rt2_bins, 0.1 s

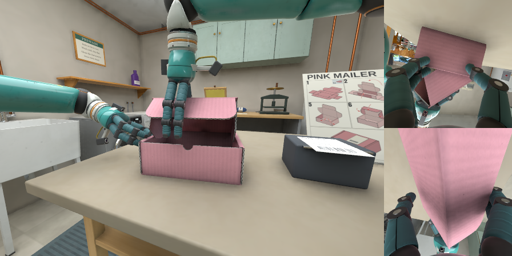R 528 -8 119, 15 2 -99, -96 26 -14, 126, tips 0 -73 145, 12 74 145, -12 74 146. L 567 84 70, -28 -87 -41, 96 -22 -19, 68, tips 0 43 146, 12 -42 147, -12 -42 146. Base. Head -4 10. Camera 194 -7 161, 98 -7 -18, -7 -100 0

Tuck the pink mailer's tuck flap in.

0 134 126 129 127 117 128 1 128 128 128 128 128 128 128 128 128 128 128 128 128 128 128 146 128 128 128 128 128 128 128 128 128 128 128 128 128 128
